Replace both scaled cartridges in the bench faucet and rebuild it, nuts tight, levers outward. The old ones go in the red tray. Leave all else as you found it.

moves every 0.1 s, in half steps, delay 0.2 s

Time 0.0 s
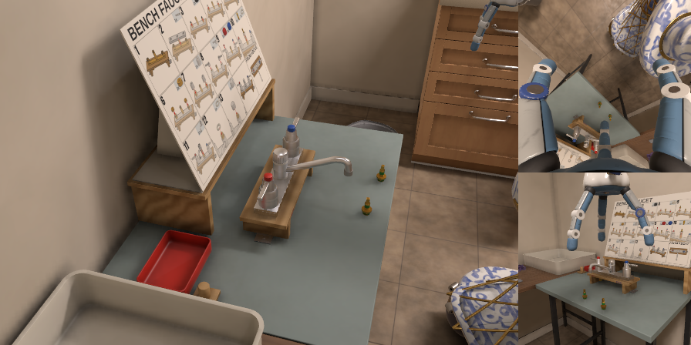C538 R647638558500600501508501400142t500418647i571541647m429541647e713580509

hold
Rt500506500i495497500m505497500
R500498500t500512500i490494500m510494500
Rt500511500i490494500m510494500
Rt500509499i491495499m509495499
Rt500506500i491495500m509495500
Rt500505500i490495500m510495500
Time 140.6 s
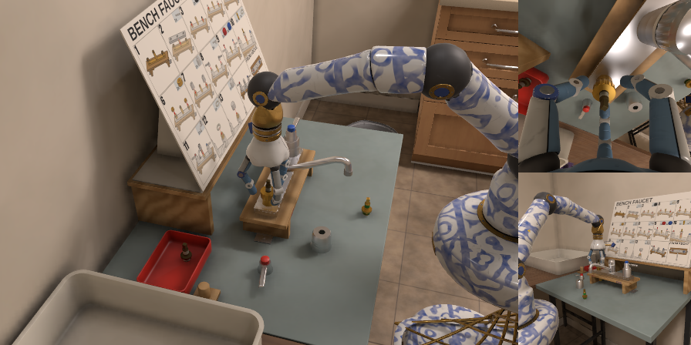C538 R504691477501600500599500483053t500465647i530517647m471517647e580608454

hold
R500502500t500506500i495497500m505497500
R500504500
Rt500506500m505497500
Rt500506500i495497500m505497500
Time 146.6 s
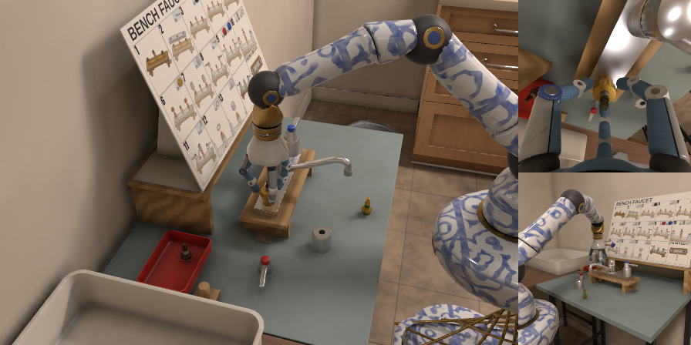C538 R504691477500600500590500457042t500471647i525514647m474515646e582610491

R500500500502608498500
R500498500502608498500
R500498500500608498500
R500500500500608498500
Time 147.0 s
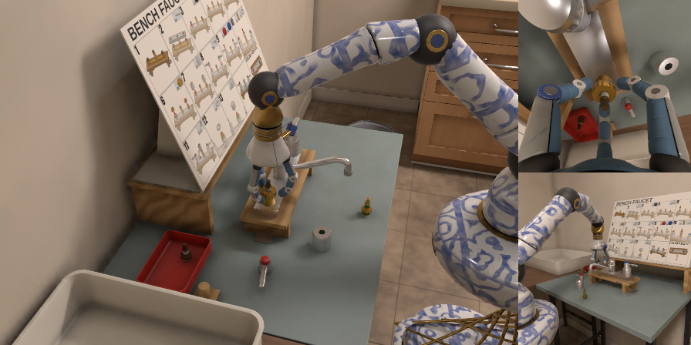C538 R504691477500600500530500405043t500471647i525515647m474515646e583607486

R500500500502608498500
R500500500502608498500
R500500500500608498500
R500500500500610498500
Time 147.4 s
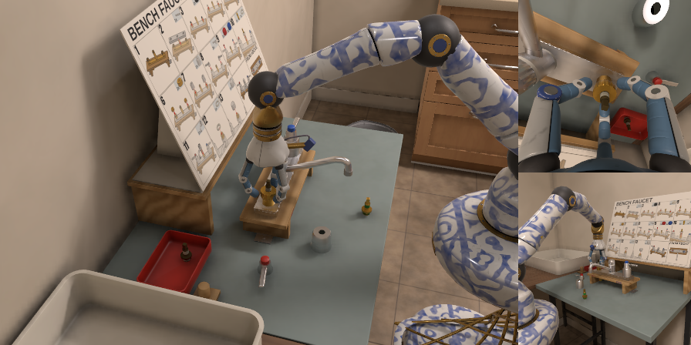C538 R504691477500600500451500413043t500471647i525515647m474515646e582606480

R500498500500610498500
R500498500502608500500
R500500500502608498500
R500500500500608498500
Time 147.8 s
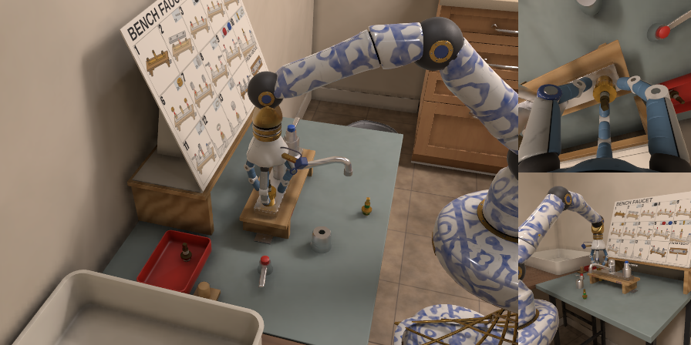C538 R504691477500600500403500476043t500471647i525515647m474515646e582605476

R500500500500608498500
R502498500502608500500
R500500500502608498500
R500500500500608498500
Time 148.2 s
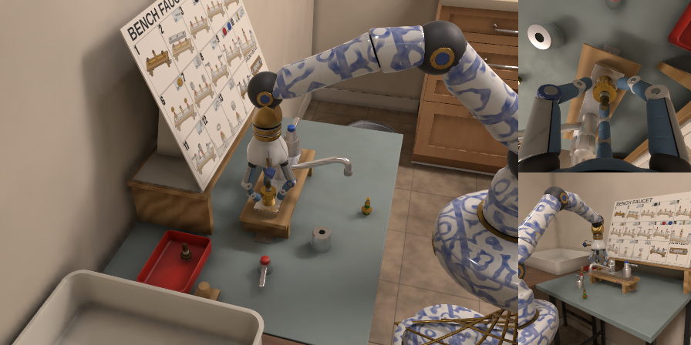C538 R504691477500600500416500554043t500471647i525515647m474515646e582605471

R500500500500608498500
R502498500502610500500
R500500500502610498500
R500500500500608498500
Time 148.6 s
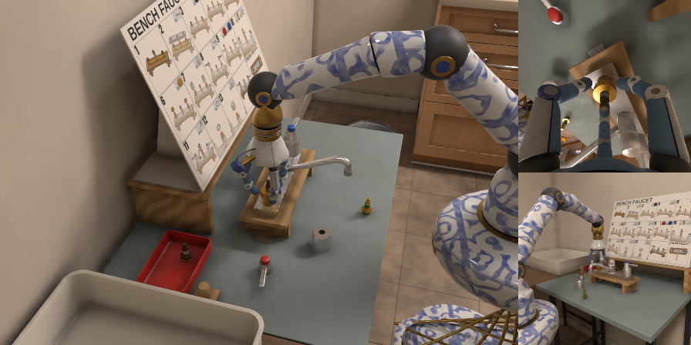C538 R504691477500600500482500598043t500471647i525515647m474515646e581605466

R500500502500608498500
R502500500502608498500
R500500500502608498500
R500500500502608498500
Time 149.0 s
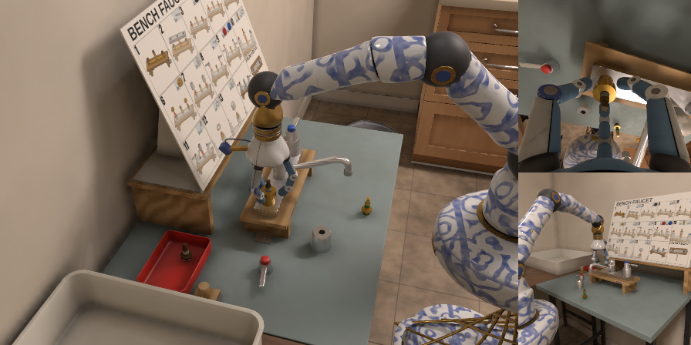C538 R504691477500600499560500580043t500471647i525515647m474515646e581606461

R500498500502608498500
R500500500500600500500
R500500500500562500500
R500498502500524500500
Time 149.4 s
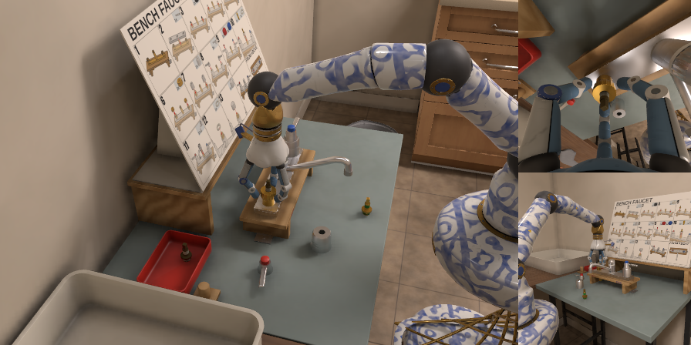C538 R504690477500600500599500511043t500471647i525515647m474515646e580608456

hold
hold
hold
R500502500t500505500i496498500m504498500
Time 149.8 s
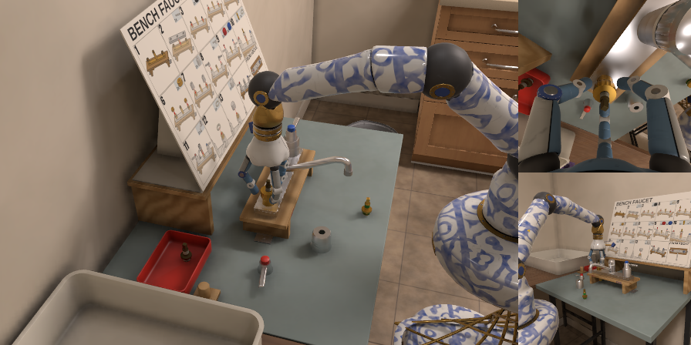C538 R504690477500600500598500482043t500471647i525515647m474515646e580608454

hold
Rt500505500i496498500
Rt500505500i496497500m504498500
Rt500501500i496497500m504498500
R502500500500492500500t500502499i498499499m501499499
R502500500500454500500t500507497i492495496m508496497
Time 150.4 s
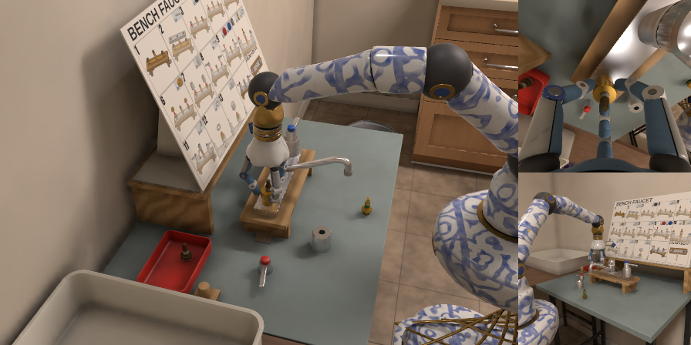C538 R504691477500600500598500483034t500475647i522513647m478513646e580608454

R500500500500414500500t500514494i485492492m514492493
R500500500500394502500t500517493i481489490m518490491
R500500500500392502500i483488491
R500498500500392502500
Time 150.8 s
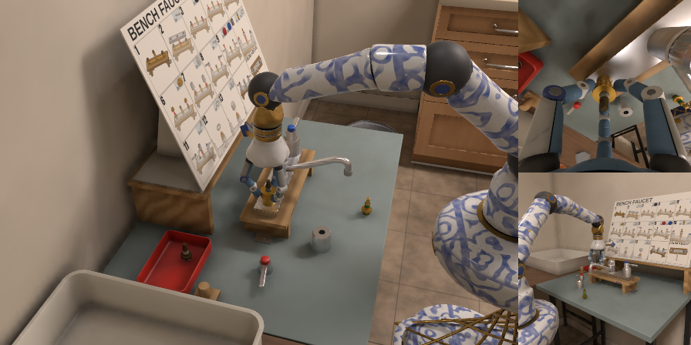C538 R504691477500600500599500516031t500476647i520512646m479511646e580608456

R500498500498390502500
R502498500498390502500
R502498500500392502500
R502498500500392502500
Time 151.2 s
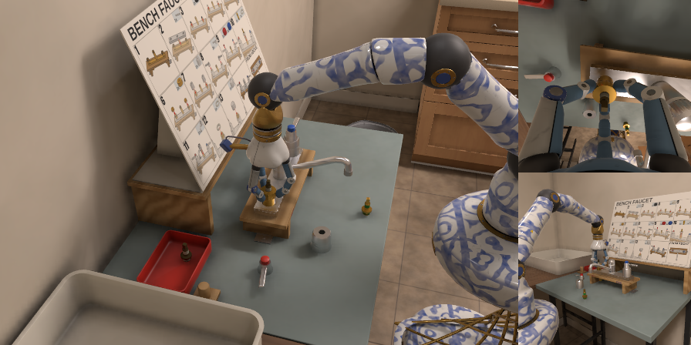C538 R504691477500600500556500583030t500477646i519512646m480511646e581606461

R500498500500392500500
R500498500498392500500
R502498500498390502500
R502498500498392502500
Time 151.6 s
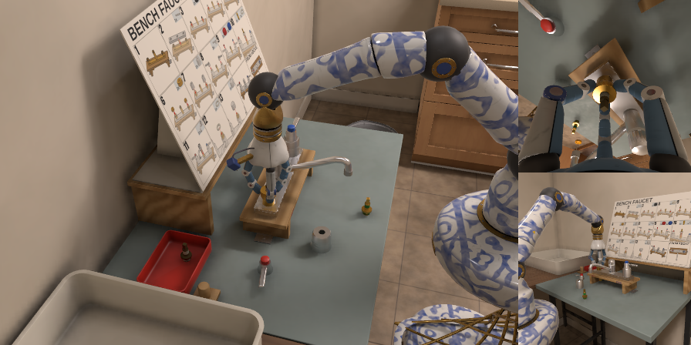C538 R504691477500600501478500598030t500477646i520512646m480512646e581605466

R500500500500392502500
R500500500500392502500i483487490
R502498500498392502500
R500498500498390500500
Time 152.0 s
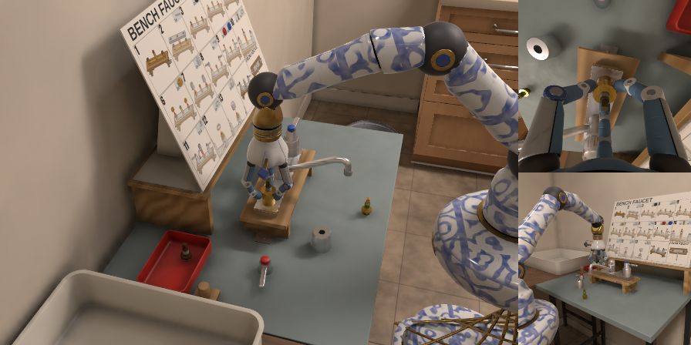C538 R504691477500600500414500551030t500477646i520512646m480512646e582605471

R500498500500392500500e499504530
R500500500500392502500
R502500500498390502500
R502498500498390502500
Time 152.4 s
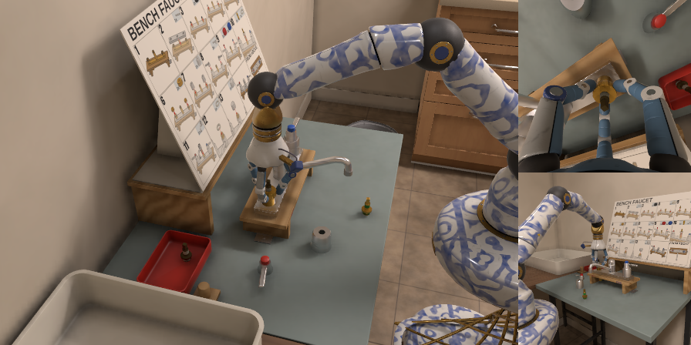C538 R504691477500600500404500472030t500477646i520512646m480512646e582605476

R500498500500392502500
R500498500500392502500
R502498500500392500500
R502498500498392500500
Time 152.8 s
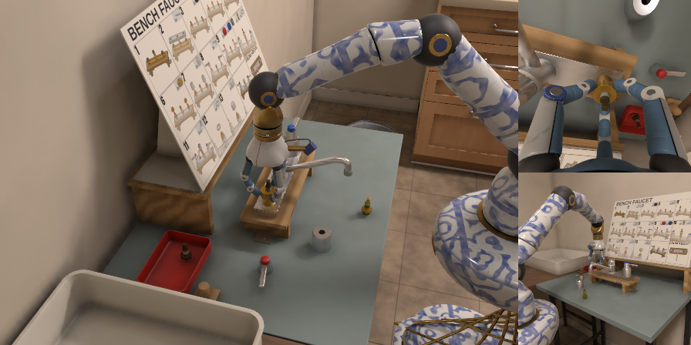C538 R504691477500600500455500411030t500477646i520512646m480512646e583606481

R500498500498392502500i484486490
R500498500498390502500
R502498500500390502500
R502498500500392502500
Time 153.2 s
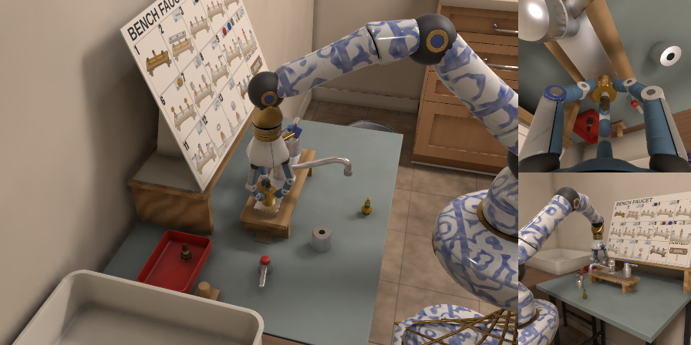C538 R504691477500600500534500406030t500477646i520512646m480512646e583607486

R502498502500392502500
R500498502500392502500
R500498500500398502500
R500498500498436500500
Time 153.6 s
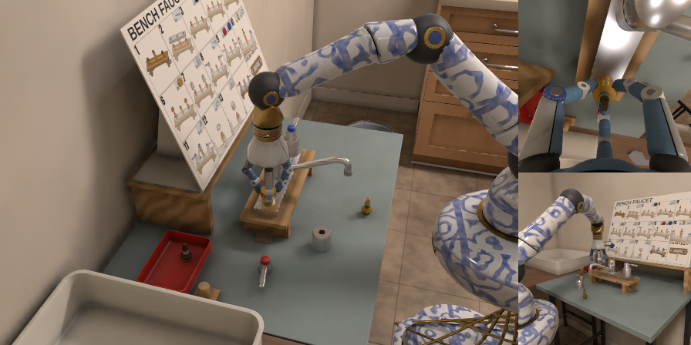C538 R504691477500600500592500461030t500477646i520511646m480512646e583610491

hold
R500500502500496500500
hold
hold
